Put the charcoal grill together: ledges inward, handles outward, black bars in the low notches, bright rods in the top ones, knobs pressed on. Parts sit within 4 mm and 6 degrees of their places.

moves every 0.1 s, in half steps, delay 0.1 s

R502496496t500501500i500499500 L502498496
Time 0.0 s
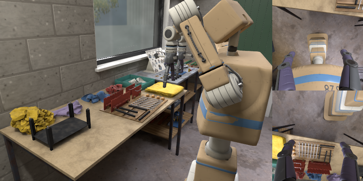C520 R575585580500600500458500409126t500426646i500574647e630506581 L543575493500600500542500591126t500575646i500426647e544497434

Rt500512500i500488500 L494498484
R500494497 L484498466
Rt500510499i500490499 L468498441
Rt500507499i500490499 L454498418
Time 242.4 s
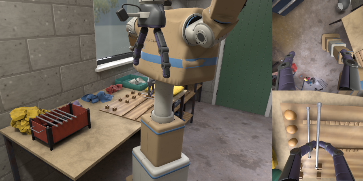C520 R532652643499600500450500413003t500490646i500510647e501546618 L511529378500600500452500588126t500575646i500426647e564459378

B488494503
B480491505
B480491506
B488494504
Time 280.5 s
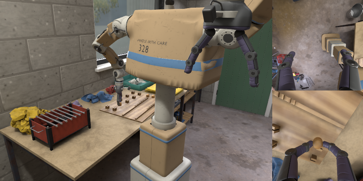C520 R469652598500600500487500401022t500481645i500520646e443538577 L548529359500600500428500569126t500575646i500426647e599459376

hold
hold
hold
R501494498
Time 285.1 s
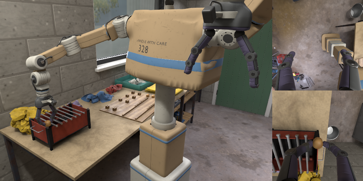C520 R388627475501600499445499417022t500481645i500520646e416535515 L548529358500600500428500569126t500575646i500426647e600459376

R501510503
R503508502
R503506502
R503500502
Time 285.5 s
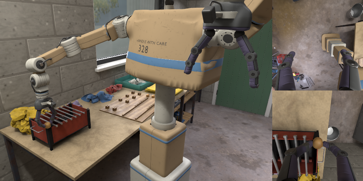C520 R388629475501600499445499417022t500481645i500520646e416536514 L548529358500600500428500569126t500575646i500426647e600459376

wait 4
R503496502
R505496503
hold
hold
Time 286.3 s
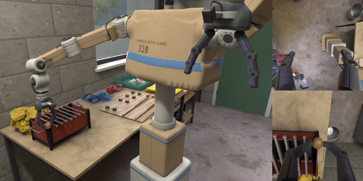C520 R388629475501600499445499417022t500481645i500520646e416536514 L548529358500600500428500569126t500575646i500426647e600459376

R503504502
R503510502
R503512502
R503512502
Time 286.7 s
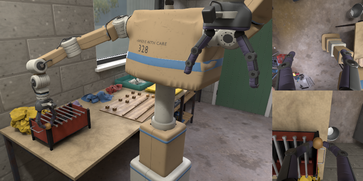C520 R388630475501600499445499417022t500481645i500520646e416536513 L548529358500600500428500569126t500575646i500426647e600459376

R503514502t500532482i500452468
R503516502t500533482i500451467
Rt500534480i500451466
Rt500536479i500449464
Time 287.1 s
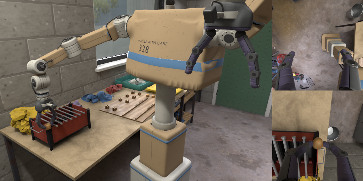C520 R388631475500600499445499417022t500481645i500520645e417537513 L548530358500600500428500569126t500575646i500426647e599459376

Rt500537478i500449463
Ri500448462
Rt500535479i500450465
R503506502t500530484i500456473
R503498502t500525489i500462481
R503494502t500519493i500470487
R505490503t500513496i500479493
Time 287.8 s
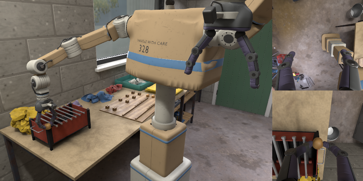C520 R388631475501600499445499417023t500480645i500520646e416536513 L548530358500600500428500569126t500575646i500426647e599459376

R505488503t500509498i500486496
R505488503t500507498i500489497
Rt500506498i500490497
Rt500505498i500490497
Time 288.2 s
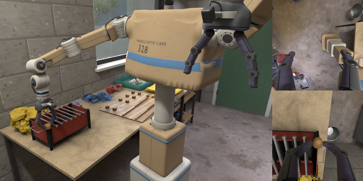C520 R388630475501600499445499417025t500480646i500521647e416536514 L548529358500600500428500569126t500575646i500426647e600459376

Rt500504499i500491497
Ri500492497
R503494502t500503499i500494498
R503490502t500501499i500498499
R503484502t500499500i500501500
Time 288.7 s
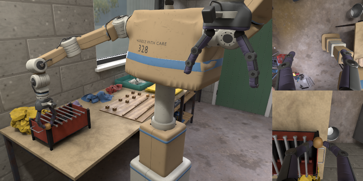C520 R388629475501600499445499417026t500479646i500522647e416536514 L548529358500600500428500569126t500575646i500426647e600459376

R503472502t500497500i500503500
R503464502t500495500i500505500
R502458501t500495500
R502462501i500502499
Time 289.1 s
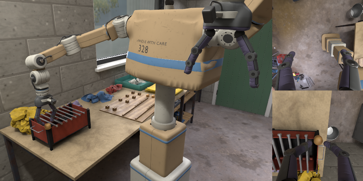C520 R388623475501600499445499417035t500475646i500527647e415533517 L548529358500600500428500569126t500575646i500426647e600459376

R503474502
hold
hold
hold
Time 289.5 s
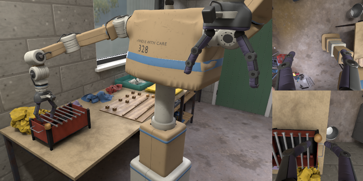C520 R388620475501600499445499417036t500473646i500527646e414532517 L548529358500600500428500569126t500575646i500426647e600459376

B497499498
B488497492
R502496504 B476493484
B463490475
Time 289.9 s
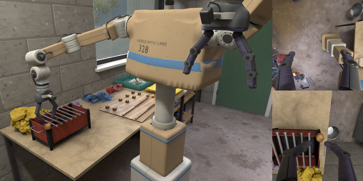C520 R390620481501600499443500418037t500473646i500527646e417531525 L547530361501600500429500571126t500575646i500426647e600459379

B452487468
B444486463
R503498504498500499500 B439484460
B437484459
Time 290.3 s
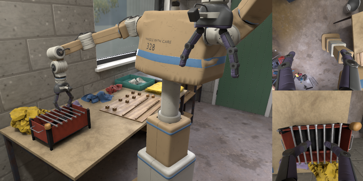C520 R403620518501600498435499424037t500473646i500527646e434531557 L548529383500600500437500577126t500575646i500426647e601459393

B438484459
B441485461
R505496498 B450487466
B460489473
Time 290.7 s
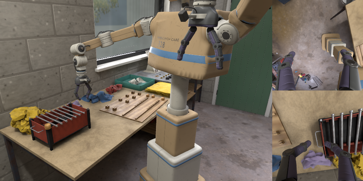C520 R421620554501600498427499432037t500473646i500527646e456532589 L549529404500600500446500584126t500575646i500426647e603459408

B472492481
B484496490
hold
hold
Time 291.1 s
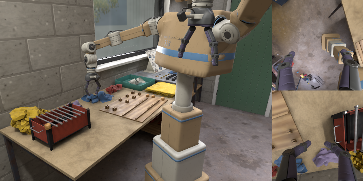C520 R428620565501600498425499434037t500473646i500527646e464532598 L550529410500600500449500586126t500575646i500426647e604459413

hold
hold
hold
hold
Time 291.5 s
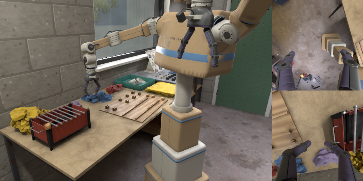C520 R427620564501600498425499434037t500473646i500527646e464532599 L550529409500600500449500586126t500575646i500426647e605459413

hold
hold
hold
hold
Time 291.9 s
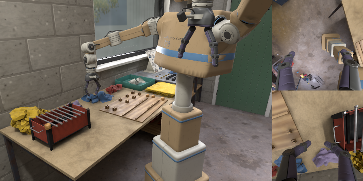C520 R427620564501600498425499434037t500473646i500527646e464532598 L550530409500600500449500586126t500575646i500426647e605459413

R510500525500498500500
R516506554500496500500
R524512585500494500500
R530516603500492500500
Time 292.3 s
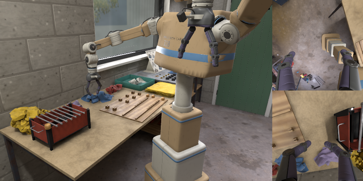C520 R430622574501600498426499432037t500473646i500527646e466532607 L550529409500600500449500586126t500575646i500426647e605459413

R536518611500492500500
R540518610500492500500
R545518610500492500500
R550518607500490500500
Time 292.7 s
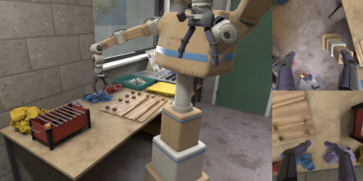C520 R437626597501600498430499428037t500473646i500527646e474530625 L550529410500600500449500586126t500575646i500426647e605459413

R553518603500490500500
R558520601500492500500
R562520598502492501500
R567520595502492501500
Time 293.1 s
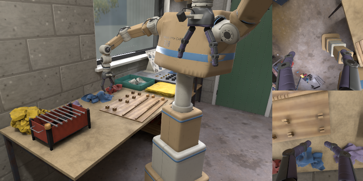C520 R448631618501600499435500424037t500473646i500527646e484524638 L550529410500600500449500586126t500575646i500426647e604459413

R572518592499490502500
R575518589499490502500
R581518582500492500500
R582520578500492500500
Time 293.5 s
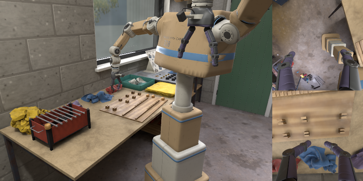C520 R464635637501600499440500420037t500473646i500527646e491517645 L550529410500600500449500586126t500575646i500426647e604459413

R588520574500492500500
R591518570499492502500
R598520568499492502500
R597520564500492500500
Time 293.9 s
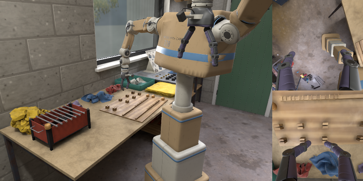C520 R482640652500600499445500416037t500473646i500527646e494515648 L550529410500600500449500586126t500575646i500426647e604459413

R602520559500490500500
R604518553501490502500
R607518548501492502500
R609518542499492502500
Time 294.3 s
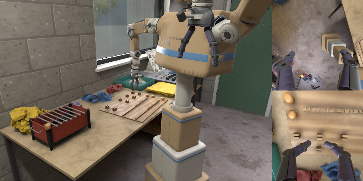C520 R503645664500600500451500413037t500473646i500527646e497521649 L550529410500600500449500586126t500575646i500426647e604459413

R610518538499492502500e523560498
R606518535502492501500
R582526526501492502500
R561530521
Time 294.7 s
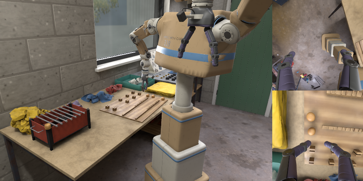C520 R524650671500600500456500410037t500473646i500527646e503533648 L550529410500600500449500586126t500575646i500426647e604459413

R533520509500498500500
hold
R502498501
hold
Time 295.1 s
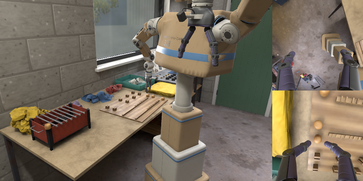C520 R528652672500600500457500410037t500473646i500527646e506538648 L550529410500600500449500586126t500575646i500426647e604459413

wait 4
R501498498
hold
hold
hold
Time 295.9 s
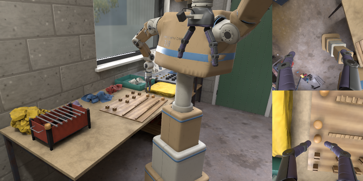C520 R528653672500600500457500410037t500473646i500527646e506538648 L550529410500600500449500586126t500575646i500426647e604459413

R500516500
R499534502499500502500
R500542500
R502536501
